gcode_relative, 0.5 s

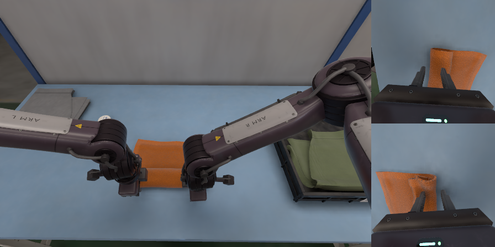R 390 -32 24, 27 1 -96, -96 -5 -27, 39. L 386 159 58, 20 1 -98, 98 5 20, 39. Base. Head 0 49. Camera 133 1 647, 66 0 -75, 0 -100 0

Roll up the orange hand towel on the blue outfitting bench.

T1 G91 G1 X0.2 Y-0.3 Z-0.3 A0.4 B0.3 C0.0 S39.1
T2 G91 G1 X0.7 Y-0.2 Z-10.5 A-0.1 B-1.9 C0.1 S39.1
